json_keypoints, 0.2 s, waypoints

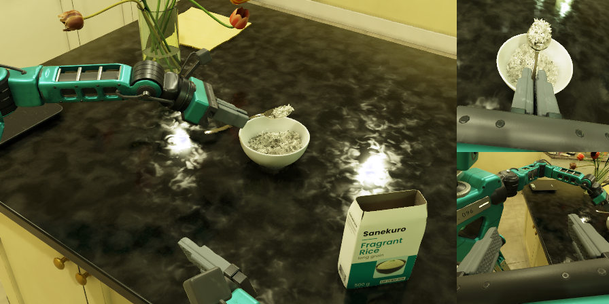R 338 -60 306, -48 85 -24, 80 53 28, 94. L 520 511 112, 86 2 -51, 2 -100 0, 8. Camera 362 -390 716, 12 79 -60, 99 -15 0
{"right": {"points": [395.6, -161.4, 335.4, 292.9, -90.2, 290.3, 383.9, -29.7, 322.7]}, "left": {"points": [416.9, 509.4, 172.6, 520.6, 497.5, 111.9, 520.1, 525.1, 111.9]}}

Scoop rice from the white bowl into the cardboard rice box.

{"right": {"points": [395.7, -161.4, 335.4, 293.0, -90.2, 290.2, 384.1, -29.7, 322.6]}, "left": {"points": [424.6, 491.0, 191.6, 527.9, 479.3, 130.9, 528.3, 499.3, 130.9]}}
